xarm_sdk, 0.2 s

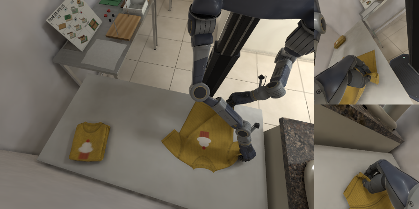R 468 211 17, 0 0 -100, 68 73 0, 2, tips 16 42 122, 21 58 124, 4 59 124, -12 57 122, -28 58 109. L 197 99 123, 0 -1 -100, -9 100 -1, 0, tips 15 -42 123, 22 -56 125, 4 -57 124, -12 -51 121, -28 -54 109. Base. Camera 711 -236 943, -42 -13 -90, -25 97 -3
right.set_servo_cartesian([467.6, 210.9, 17.3, 179.8, -0.1, 137.2])
right.set_gripper_position(18)
right.move_thumb(15.6, 41.5, 121.8)
right.move_index(21.1, 58.4, 124.3)
right.move_middle(4.4, 58.8, 124.0)
right.move_ring(-12.1, 56.6, 121.9)
right.move_little(-28.1, 58.5, 109.4)
left.set_servo_cartesian([197.1, 99.4, 122.8, -179.4, -0.1, -174.9])
left.set_gripper_position(0)
left.move_thumb(15.3, -41.6, 122.9)
left.move_index(21.6, -56.3, 125.4)
left.move_middle(4.0, -56.5, 124.3)
left.move_ring(-12.2, -51.4, 121.4)
left.move_little(-27.7, -53.5, 109.2)
base.move(0.0, 0.0, 0.0)

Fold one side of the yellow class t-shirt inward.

right.set_servo_cartesian([467.6, 211.4, 19.5, 179.8, -0.1, 137.2])
right.set_gripper_position(0)
right.move_thumb(16.6, 47.5, 119.8)
right.move_index(21.1, 55.0, 123.6)
right.move_middle(4.4, 57.3, 124.0)
right.move_ring(-12.1, 55.6, 121.9)
right.move_little(-27.6, 57.9, 109.4)
left.set_servo_cartesian([197.1, 99.4, 122.9, -179.4, -0.1, -174.9])
left.move_thumb(16.3, -50.0, 119.8)
left.move_index(20.9, -48.8, 122.7)
left.move_middle(4.2, -54.8, 123.4)
left.move_ring(-12.2, -51.3, 121.4)
left.move_little(-27.6, -53.5, 109.2)
base.move(-0.1, -0.1, 0.0)
